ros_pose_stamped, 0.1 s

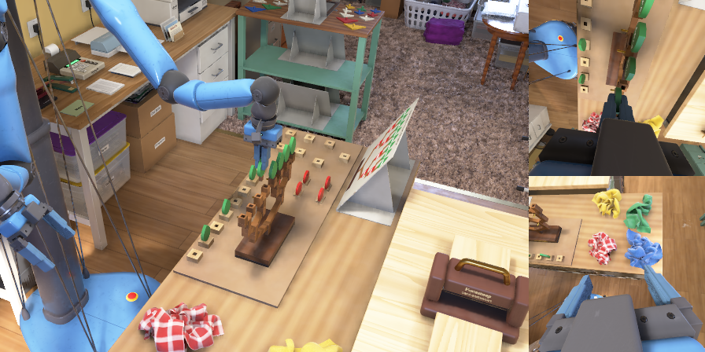R 389 -427 345, 61 16 -78, 26 -97 0, 94. L 640 117 304, 0 -4 -100, 100 0 0, 9. Base. Camera 1135 -1088 1204, -30 75 -59, 92 39 3
right_pose: {position: {x: 0.3890, y: -0.4274, z: 0.3445}, orientation: {x: -0.935, y: -0.123, z: -0.330, w: 0.043}}
right_gripper: {position: 0.0940}
left_pose: {position: {x: 0.6399, y: 0.1173, z: 0.3042}, orientation: {x: 0.706, y: 0.708, z: -0.011, w: 0.014}}
left_gripper: {position: 0.0091}
base: {forward: 0.0000, left: 0.0000, turn_left: 0.000}

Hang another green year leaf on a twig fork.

right_pose: {position: {x: 0.3892, y: -0.4276, z: 0.3444}, orientation: {x: -0.935, y: -0.123, z: -0.330, w: 0.043}}
left_pose: {position: {x: 0.6517, y: 0.1183, z: 0.2978}, orientation: {x: 0.709, y: 0.705, z: -0.011, w: 0.014}}
left_gripper: {position: 0.0001}
